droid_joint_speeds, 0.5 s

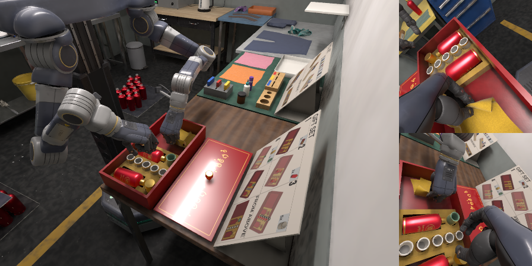R joints 75 34 -59 120 65 -101 -30, 378 -231 148, 0 0 -100, 65 76 0, 27, tips 15 26 124, 23 68 125, 7 68 125, -10 40 66, -21 39 59. L joints 22 58 -92 97 66 -65 -17, 359 -50 39, 0 15 -99, 1 99 15, 0, tips 14 -36 125, 25 -50 125, 3 -50 126, -10 -43 56, -22 -42 51. Torso joints 578. Base. Camera 759 -550 631, -35 66 -66, 88 47 0

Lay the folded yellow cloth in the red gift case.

[0.00, 0.00, 0.00, 0.00, 0.00, 0.00, 0.00, 0.72, 0.000, 0.000, 0.000, 0.000, 0.000, 0.000, 0.000, 0.000, 0.000, 0.000, 0.000, 0.000, 0.000, 0.000, 0.000, -0.06, 0.00, 0.02, -0.05, 0.00, 0.00, 0.01, 0.75, -0.006, 0.073, 0.020, 0.008, -0.058, 0.010, 0.003, -0.057, 0.013, 0.000, 0.006, 0.019, 0.001, 0.003, 0.009, 0.000, 0.000, 0.000, 0.000]
